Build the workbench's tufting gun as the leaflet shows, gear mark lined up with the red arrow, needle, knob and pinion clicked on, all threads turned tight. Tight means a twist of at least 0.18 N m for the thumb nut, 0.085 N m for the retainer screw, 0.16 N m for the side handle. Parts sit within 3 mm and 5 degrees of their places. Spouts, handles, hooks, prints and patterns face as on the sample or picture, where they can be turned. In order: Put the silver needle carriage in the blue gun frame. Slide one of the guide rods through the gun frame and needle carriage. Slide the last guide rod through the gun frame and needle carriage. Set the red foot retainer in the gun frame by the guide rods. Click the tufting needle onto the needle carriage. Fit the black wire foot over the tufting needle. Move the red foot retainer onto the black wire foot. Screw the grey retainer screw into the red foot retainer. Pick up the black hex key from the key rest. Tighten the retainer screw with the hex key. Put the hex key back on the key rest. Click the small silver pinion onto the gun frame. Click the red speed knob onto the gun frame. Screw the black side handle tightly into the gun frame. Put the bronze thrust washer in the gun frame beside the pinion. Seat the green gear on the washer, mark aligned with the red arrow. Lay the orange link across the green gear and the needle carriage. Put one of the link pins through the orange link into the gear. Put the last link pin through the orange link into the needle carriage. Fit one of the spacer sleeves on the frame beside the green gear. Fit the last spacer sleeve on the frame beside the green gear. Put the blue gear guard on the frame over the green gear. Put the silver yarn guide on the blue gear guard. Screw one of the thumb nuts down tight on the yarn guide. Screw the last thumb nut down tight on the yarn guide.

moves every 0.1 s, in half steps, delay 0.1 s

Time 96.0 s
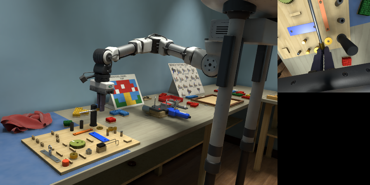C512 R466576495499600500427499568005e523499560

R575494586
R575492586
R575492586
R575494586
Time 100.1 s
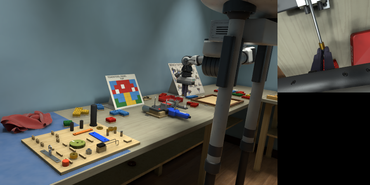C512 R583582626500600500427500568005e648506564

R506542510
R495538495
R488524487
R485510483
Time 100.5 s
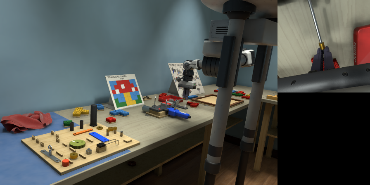C512 R586589629501600500427501568005e648510565

R485504484
R488500487
R488500489
R493498492
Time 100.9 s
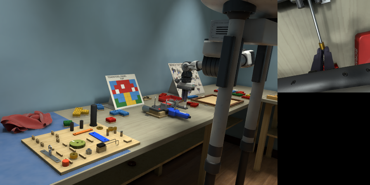C512 R583590626501600500427500568005e647510565

hold
hold
R500500500
R498500498
R490500490
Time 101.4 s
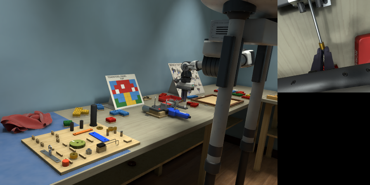C512 R582590625501600500427500568005e647510565

R482500480
R475500474500498500500
R473500472
R473500472
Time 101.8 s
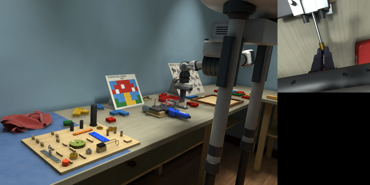C512 R578590621501600501426500567005e647510566

R475500472
R480500477
R487500485
R493500492
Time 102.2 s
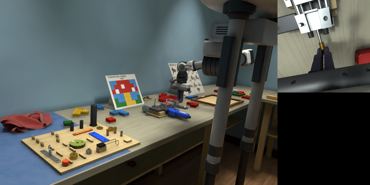C512 R574590616501600501426500567005e646509566

hold
hold
hold
R497498495
R492498490
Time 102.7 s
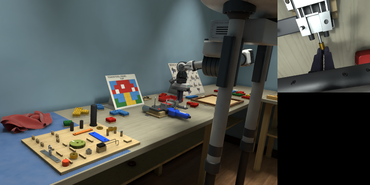C512 R573590615501600500426500567005e646509566

R488500487
R488500487
R488500487
R486500487
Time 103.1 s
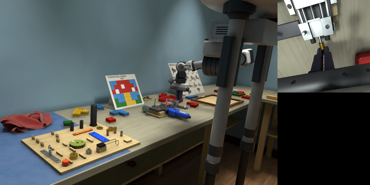C512 R572590613501600501426500568005e646509566

R486500487
R486500487
hold
hold
R490500492e502514500
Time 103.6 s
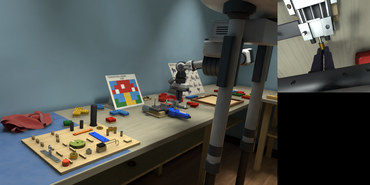C512 R572590613502600502427500568005e646508567

R493500494e502516500
R497500497e502506498
R498500500e502504498
R498500500e502506498
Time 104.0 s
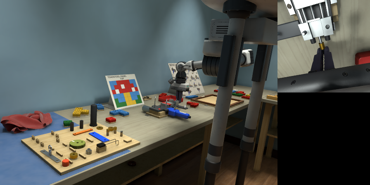C512 R572590613501600501426500567005e646509566

Re500502500
hold
hold
R500498500500500502513
hold
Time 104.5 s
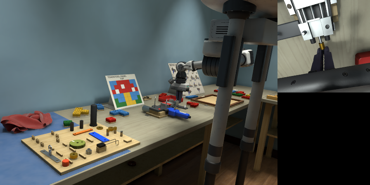C512 R572590613501600501426500567005e646510566

R500500500
hold
hold
hold
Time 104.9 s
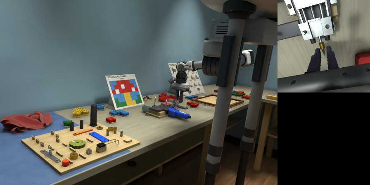C512 R572590613500600501426500567018e647510566

hold
hold
R500478500
R498454500
R495428493
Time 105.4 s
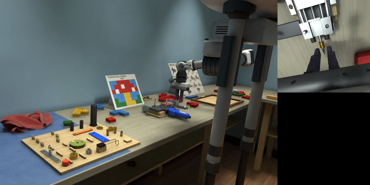C512 R572587614500600501426500567018e647509566

R487420483500500500516
R473432463
R459454444
R442478426
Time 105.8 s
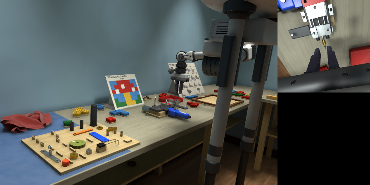C512 R568573609500600501426499568021e647501565

R433492414498500498500
R428500407
R431502405
R431504405
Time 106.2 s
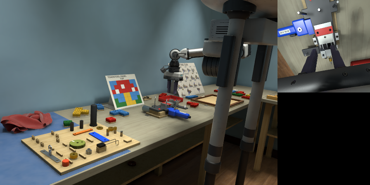C512 R554571591501600501426500568034e641497568

R431504405
R433502404
R435502404
R435502402
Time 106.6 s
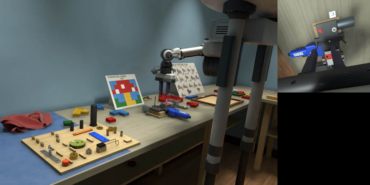C512 R540572571501600500426500568034e630495575

R435502402e410504538
R438502401
R438504399
R440502399
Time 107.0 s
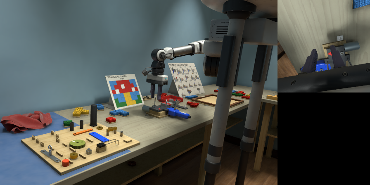C512 R527572551501600500426500568034e612495583

R440502397
R442502397
R444502398
R446502398
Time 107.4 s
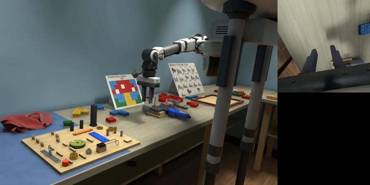C512 R515573530501600500426500568034e586494586

R447502396
R447502394500500502500
R450502393
R452502393
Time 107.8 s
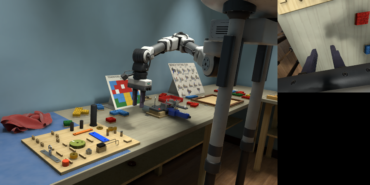C512 R504573509500600500426500568034e559494581

R452502393
R452502391
R454500390
R458500391
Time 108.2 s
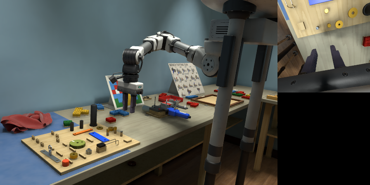C512 R494574487500600500426500568034e534494569

R458502391e414516414
R461502389
R460502391
R463502398
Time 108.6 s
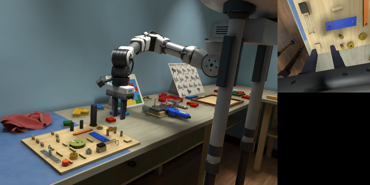C512 R485574464500600500426500568034e516497551

R468506411
R476522433
R485536458
R492536480
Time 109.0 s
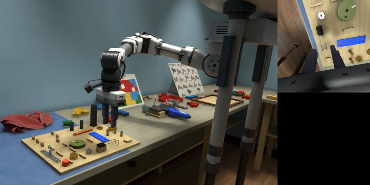C512 R479577448500600500426500568034e505500534

R497526493
R498514500
hold
hold
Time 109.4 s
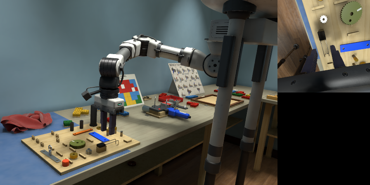C512 R478582446500600500426500568034e504503531

hold
R500518500
R500538500
R502548500
R500544500
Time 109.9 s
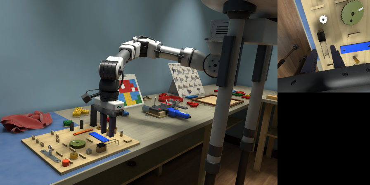C512 R478586446500600500426500568034e503505531

R500536500
R500524500
R502512500
R500504500
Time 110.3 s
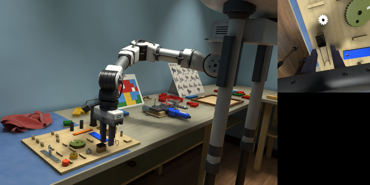C512 R478593446500600500426500568034e502509530

hold
R500500500500500500466
hold
hold
hold
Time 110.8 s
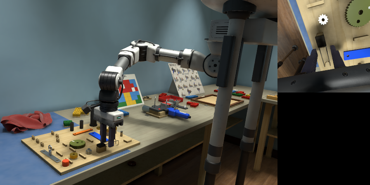C512 R479594446500600500426500568034e502509530

hold
hold
hold
hold
R500478500
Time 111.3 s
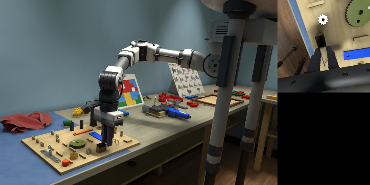C512 R479594446500600500426500568017e502509530

R502456502
R505434515
R512428531
R518440557
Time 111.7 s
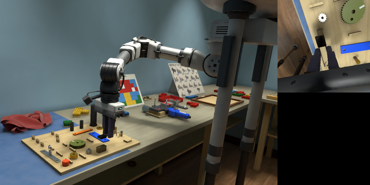C512 R479584448499600500426500568017e504505532

R526460579
R532478597
R536488606
R540492609
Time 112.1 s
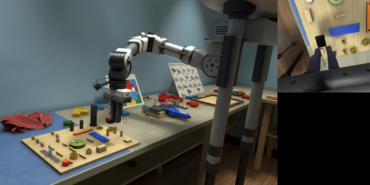C512 R485576465499600500426500568017e512498546

R540492609
R540492607
R542492607
R545492606
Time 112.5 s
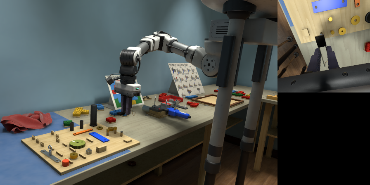C512 R493574487499600499426500568017e529495565

R545492606
R547492606
R547492604
R549492603
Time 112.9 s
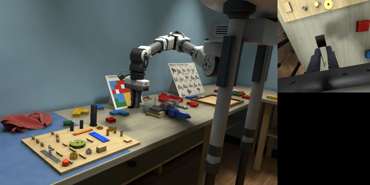C512 R503573508499600500426500568017e552493579

R551492603
R553492604
R554492602
R554492600
